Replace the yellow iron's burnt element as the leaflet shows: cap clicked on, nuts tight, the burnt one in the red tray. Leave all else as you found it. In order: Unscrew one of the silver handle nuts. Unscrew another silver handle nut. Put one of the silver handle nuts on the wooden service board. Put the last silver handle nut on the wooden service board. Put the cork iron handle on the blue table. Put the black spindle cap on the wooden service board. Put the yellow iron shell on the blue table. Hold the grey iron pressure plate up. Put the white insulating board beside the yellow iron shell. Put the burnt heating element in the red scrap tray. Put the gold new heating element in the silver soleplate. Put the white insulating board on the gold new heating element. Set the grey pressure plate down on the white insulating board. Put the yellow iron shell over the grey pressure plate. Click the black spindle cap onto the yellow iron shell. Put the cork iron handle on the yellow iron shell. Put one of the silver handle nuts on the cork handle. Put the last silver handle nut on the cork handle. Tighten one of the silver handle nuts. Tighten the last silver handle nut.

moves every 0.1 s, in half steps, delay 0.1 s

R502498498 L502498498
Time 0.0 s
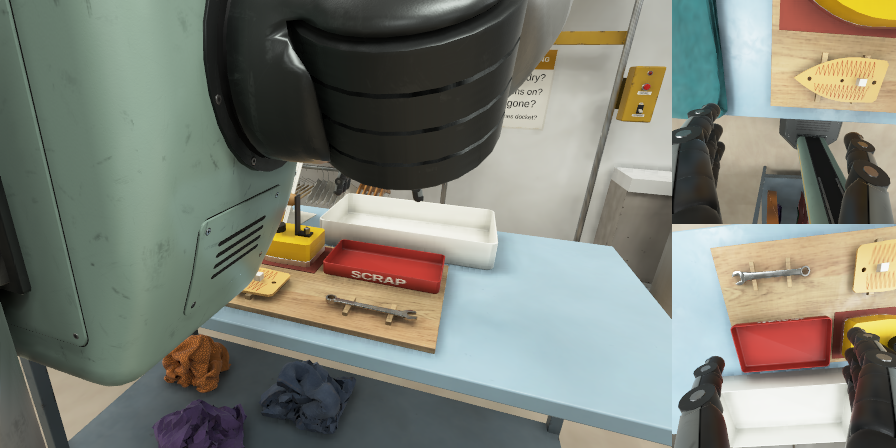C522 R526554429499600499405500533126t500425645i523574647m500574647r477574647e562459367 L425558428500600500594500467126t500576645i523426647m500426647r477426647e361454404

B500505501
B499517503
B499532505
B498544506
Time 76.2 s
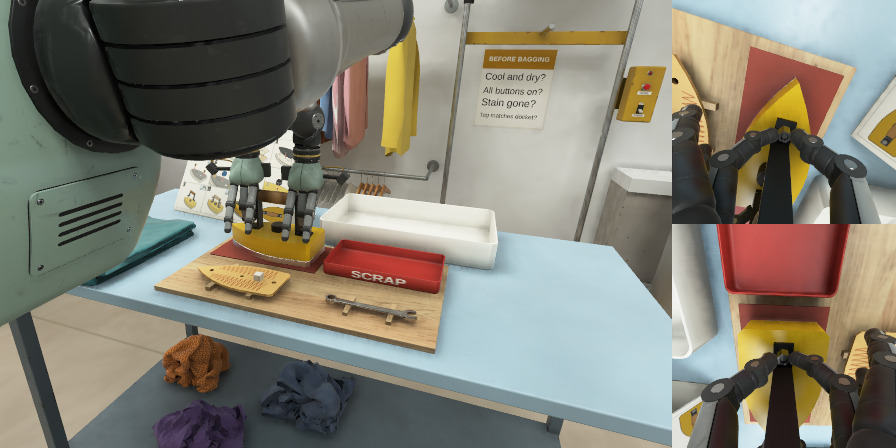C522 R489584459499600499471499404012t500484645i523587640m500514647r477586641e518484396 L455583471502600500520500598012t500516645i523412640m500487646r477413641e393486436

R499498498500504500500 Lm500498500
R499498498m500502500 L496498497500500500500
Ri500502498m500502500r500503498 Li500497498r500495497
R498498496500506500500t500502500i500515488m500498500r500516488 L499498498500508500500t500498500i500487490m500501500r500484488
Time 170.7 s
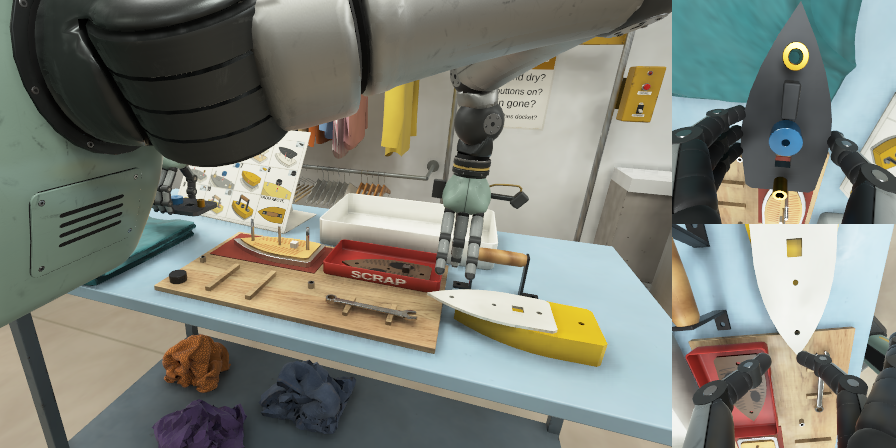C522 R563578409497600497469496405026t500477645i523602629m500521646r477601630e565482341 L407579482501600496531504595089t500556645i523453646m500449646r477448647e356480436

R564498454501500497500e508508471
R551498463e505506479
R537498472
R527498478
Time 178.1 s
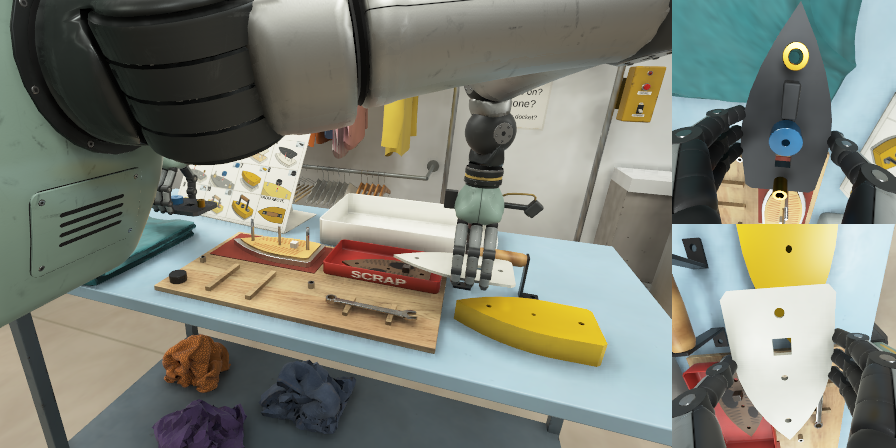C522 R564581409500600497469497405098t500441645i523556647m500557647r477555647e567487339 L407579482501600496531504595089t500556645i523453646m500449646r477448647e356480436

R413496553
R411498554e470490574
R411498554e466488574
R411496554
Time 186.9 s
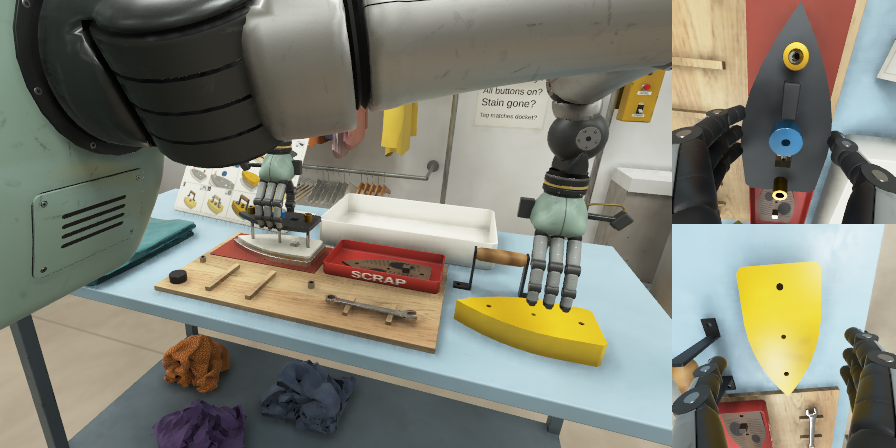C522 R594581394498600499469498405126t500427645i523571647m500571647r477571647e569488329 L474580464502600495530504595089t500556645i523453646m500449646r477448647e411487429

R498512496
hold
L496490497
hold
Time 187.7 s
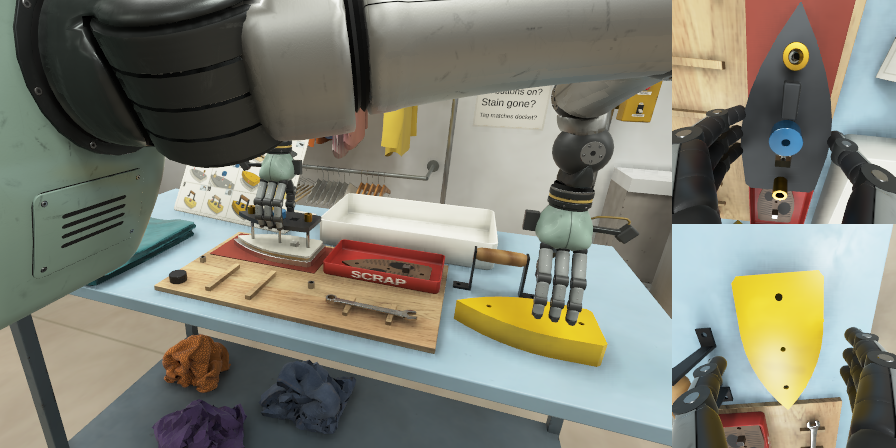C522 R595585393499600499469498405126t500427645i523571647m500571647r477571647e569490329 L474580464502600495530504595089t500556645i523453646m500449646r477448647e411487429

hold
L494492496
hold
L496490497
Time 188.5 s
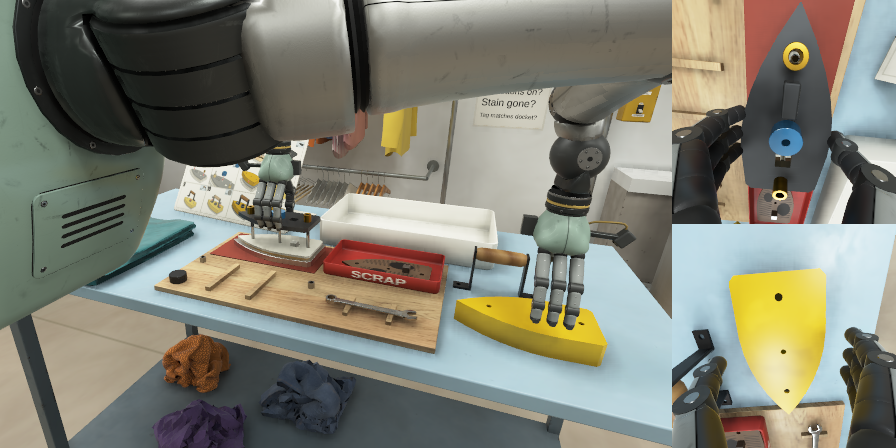C522 R595588393500600499468499405126t500427645i523571647m500571647r477571647e569490329 L474580465502600496530503595089t500556645i523453646m500449646r477448647e410487429

R496536497e501526515 L497496499
R496530497e500520513 L496498497
R496522497e500514509 L496496497
R496518497e500514509 L495494498500498500500
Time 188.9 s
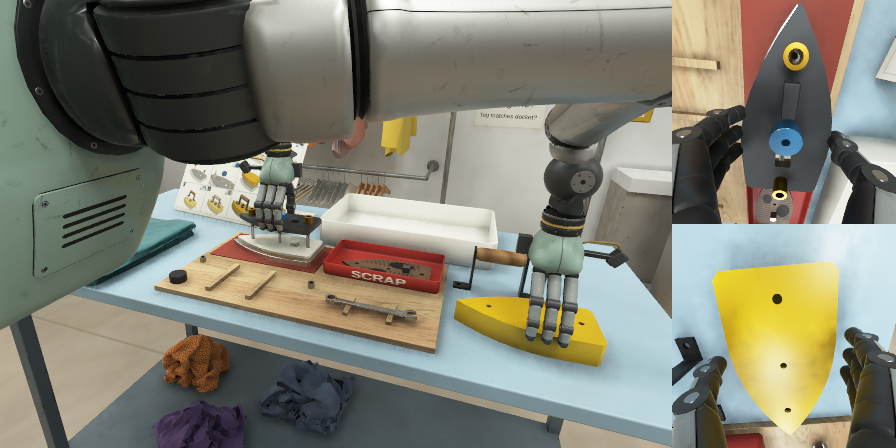C522 R595596393500600499468499405126t500427645i523571647m500571647r477571647e570495330 L474581465502600497530503595089t500556645i523453646m500449646r477448647e410488429

R497512499e499510512
Re499506512 L496492497
hold
L496492496502504499500
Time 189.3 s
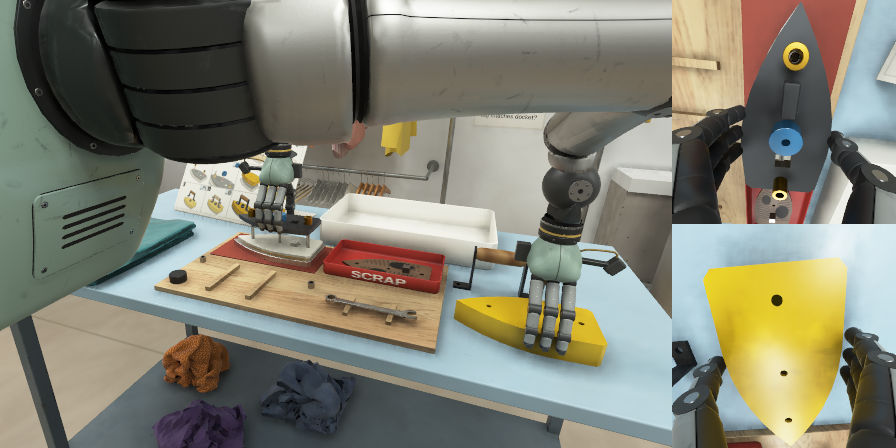C522 R595599393500600499468499405126t500427645i523571647m500571647r477571647e570497331 L474582465502600496529503596089t500556645i523453646m500449646r477448647e410488429

L495494494
hold
hold
L498492496
L497494499500498500500
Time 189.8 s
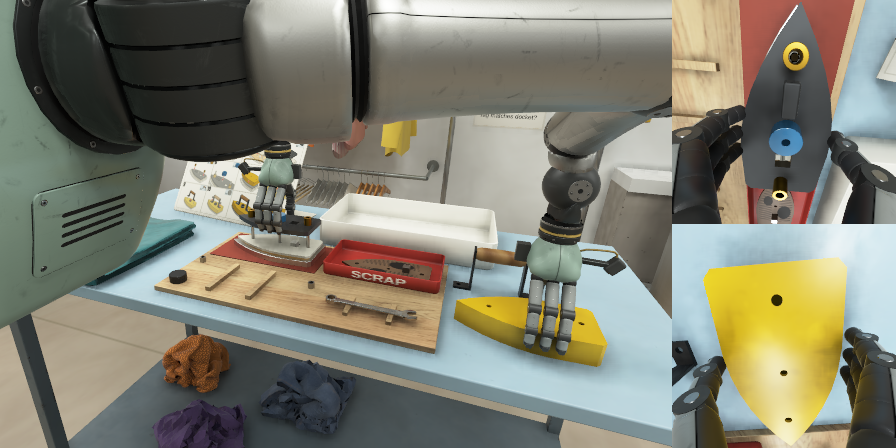C522 R595599393500600499468499405126t500427645i523571647m500571647r477571647e570497331 L474582465502600497531502595089t500556645i523453646m500449646r477448647e410488430

L497496499
L496496497
hold
hold
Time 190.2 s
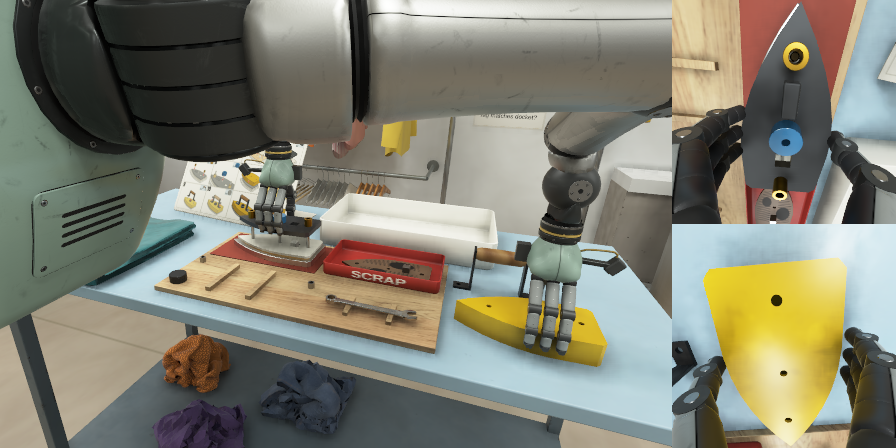C522 R595599393500600499468499405126t500427645i523571647m500571647r477571647e570497330 L474583465502600497530502595089t500556645i523453646m500449646r477448647e410489429

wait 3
R495496498
R493496499
hold
hold
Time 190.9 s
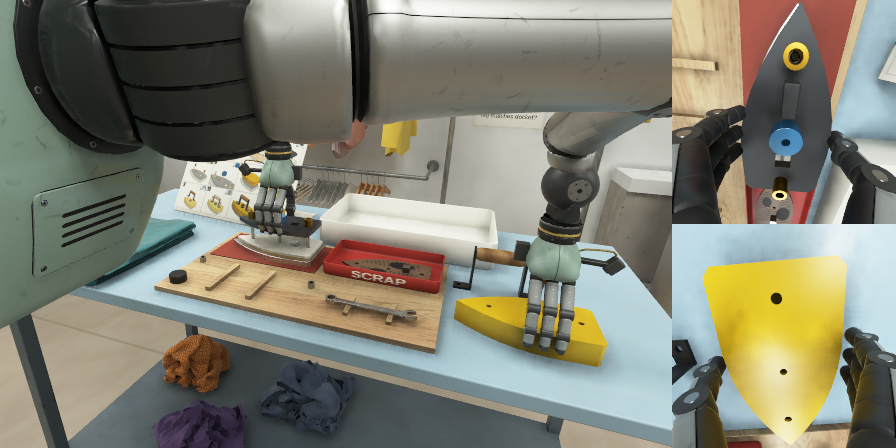C522 R594599393500600499468499405126t500427645i523571647m500571647r477571647e570497330 L474583465502600497530502595089t500556645i523453646m500449646r477448647e410489429

Rt500502500m500499500 L496500497
R498496496t500505500i500496500m500496500r500496500 L496510497
Rt500505500m500495500 L496516497
Rt500504500i500496500m500496500r500496500 L496514497
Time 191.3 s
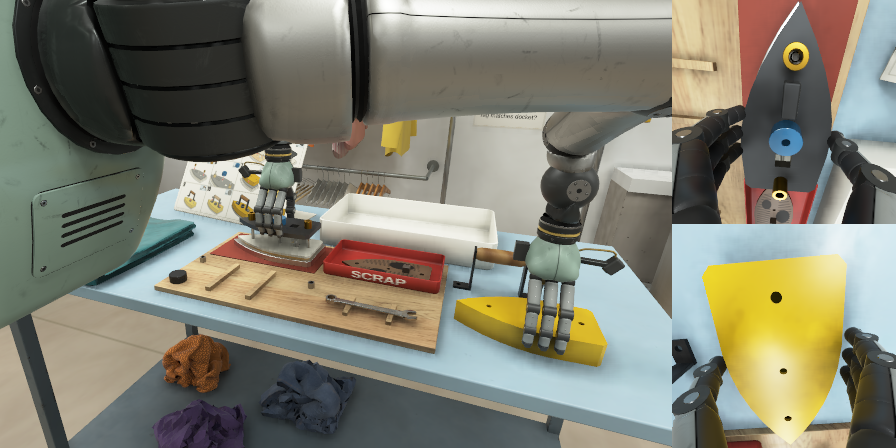C522 R594599393500600499468499405123t500429645i523570647m500570647r477570647e570497330 L474585465502600497530502595089t500556645i523453646m500449646r477448647e410490429

Rt500503500i500496500m500496500r500496500 L496512497
Rt500503500m500496500 L496514497
Ri500497500m500496500r500496500 L496514497
Rt500498500i500497500m500496500r500497500 L496512497
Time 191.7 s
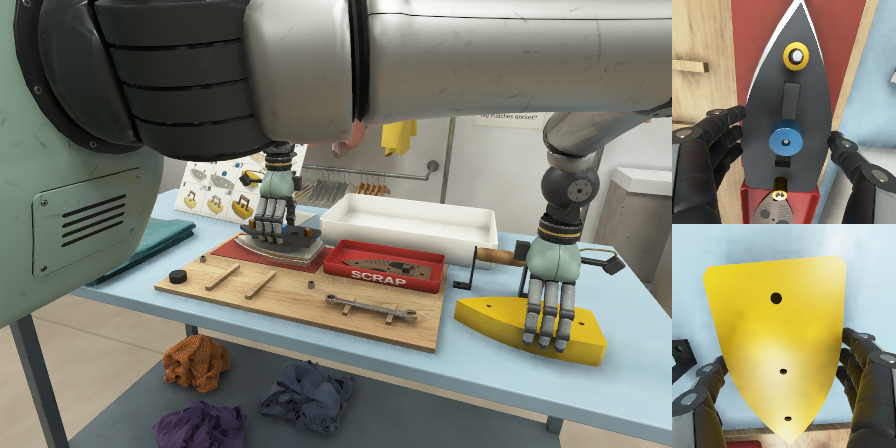C522 R594599393500600499468499405113t500433645i523564647m500564647r477564647e570497330 L474590465502600497530502595089t500556645i523453646m500449646r477448647e411493430

Ri500497499m500496499r500497499 L496508497
Ri500501499m500501500r500497499 L496504497
Rr500497500 L496500497
Rr500495500
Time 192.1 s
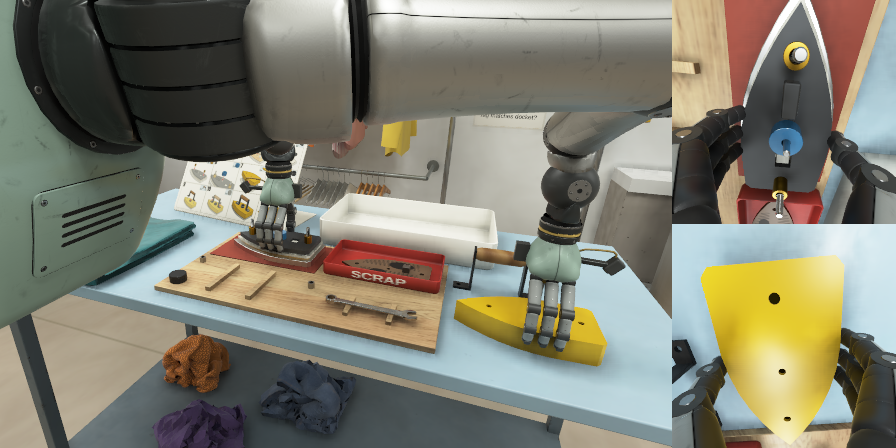C522 R594599393500600499468499405112t500431645i523562647m500561646r477560647e570497330 L474594465502600497530502595089t500556645i523453646m500449646r477448647e412495430

Rr500495500
Rr500500499
Rt500516502i500492501m500493501r500495501
Rt500530502i500485502m500486502r500487501
Rt500541500i500479502m500480502r500480501
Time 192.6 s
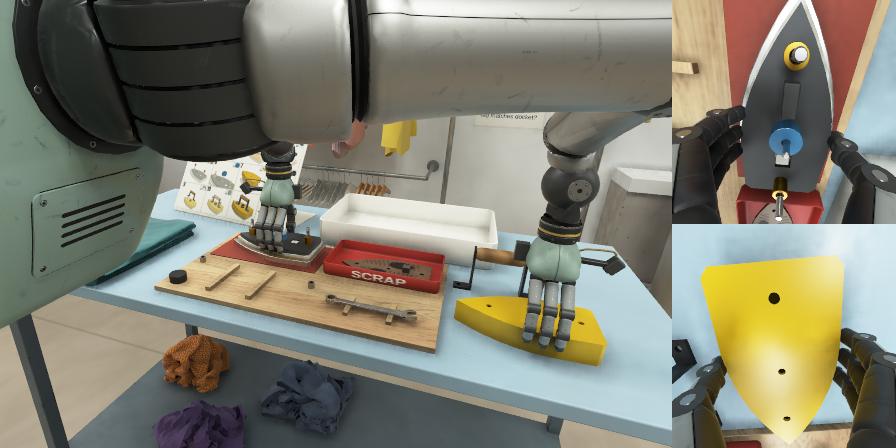C522 R594599393500600499468499405115t500431645i523564646m500563647r477558646e570497330 L474594465502600497530502595089t500556645i523453646m500449646r477448647e412496430

R498494496i500480502m500481502r500478501
R498490496i500478502m500479502r500476501
R496482497i500477502
R496470500
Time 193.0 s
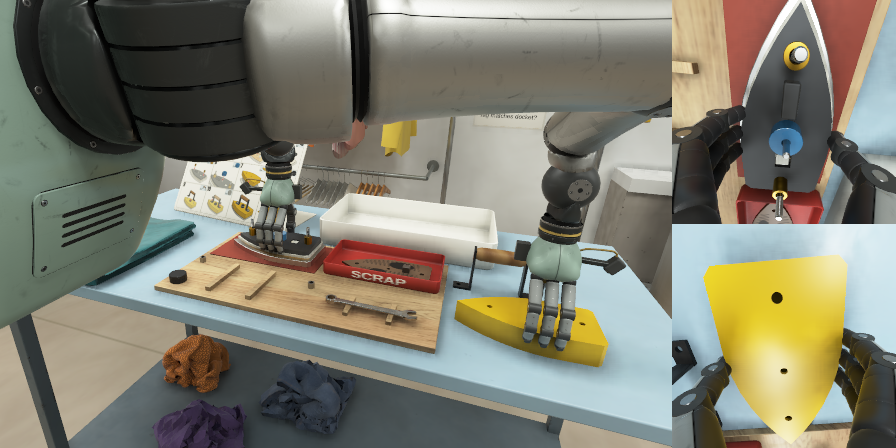C522 R595598393500600499468499405107t500437646i523562646m500561647r477558646e570497330 L474594465502600497530502595089t500556645i523453646m500449646r477448647e412496430

R497460499
R496444497
R496430497
R496424497
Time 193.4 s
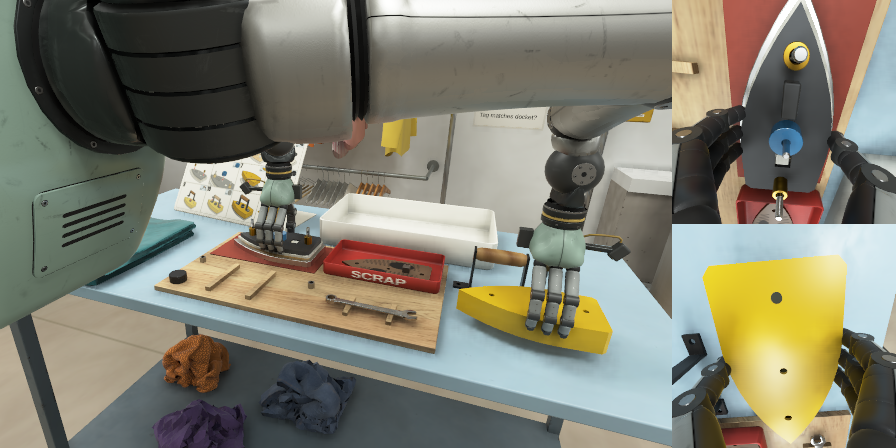C522 R595591393500600499468499405107t500436645i523561647m500561647r477557647e570495328 L474594465502600497530502595089t500556645i523453646m500449646r477448647e412495430

R496426497
R496438497
R496452497e496476509
R496472497
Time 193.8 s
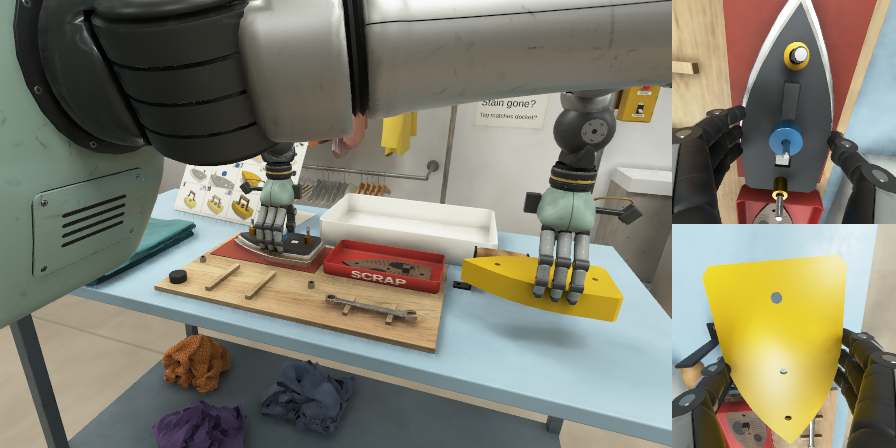C522 R595576393500600499468499405107t500436645i523561647m500561647r477557647e570491326 L474594465502600497530502595089t500556645i523453646m500449646r477448647e412496430

hold
hold
hold
L496498497t500470499i500516499m500517500r500514500
Lt500490501i500506500m500506500r500505500
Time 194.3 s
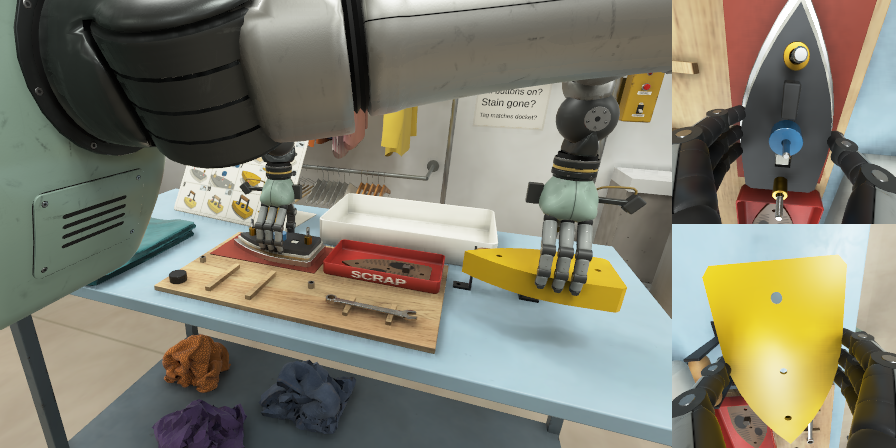C522 R595574393500600499468499405107t500436645i523561647m500561647r477557647e569489326 L474594465502600497530502595089t500556645i523453646m500449646r477448647e412496430

Lt500501500i500499500m500499500r500499500
hold
Li500499500m500499500r500499500
Lt500501500i500499500m500499500r500499500
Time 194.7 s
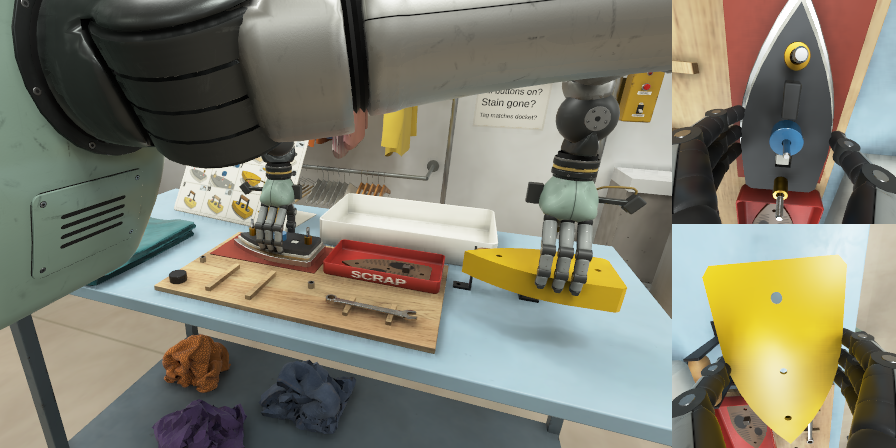C522 R594574393500600499468499405107t500436645i523561647m500561647r477557647e569489327 L474594465502600497530502595092t500558645i523452646m500448646r477446646e412496430

R497494499 Lt500502500i500497500m500497500r500497500
L496496497t500505500i500491500m500493500r500493500
L496486497t500506499i500489500m500493500r500492500
L496472497t500503500i500492500m500496500r500495500
L496456497t500501500r500499500
L494444496t500499500r500502500
